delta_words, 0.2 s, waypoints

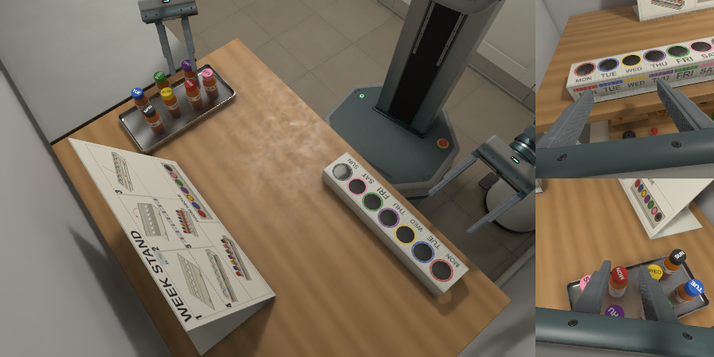R -245 700 662, 15 67 -72, -98 0 -20, 42. L 357 769 302, -74 44 -50, -56 0 83, 96. Base. Camera 835, -5 89 45, 100 5 0

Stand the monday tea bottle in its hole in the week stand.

R right 4 down 13 near 4 cw 9 L right 0 B500500500
